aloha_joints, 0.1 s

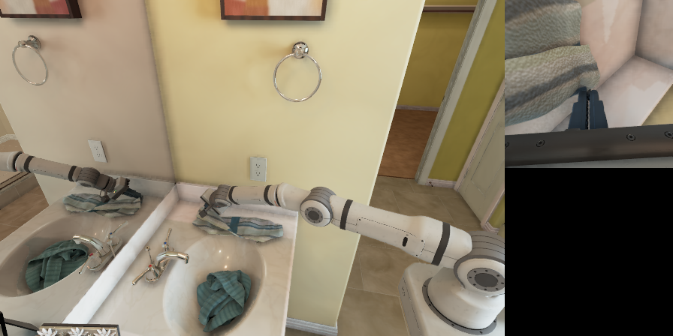R joints 19 85 26 -34 29 -69, 903 -355 923, 55 -48 -68, 74 -9 66, 2. Torso joints 604. Camera 499 548 1694, 18 -84 -51, -98 -21 0
[0.333, 1.481, 0.454, -0.595, 0.501, -1.199, 0.02, 0.604]

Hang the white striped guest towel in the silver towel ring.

[0.337, 1.420, 0.577, -0.518, 0.430, -1.276, 0.03, 0.604]
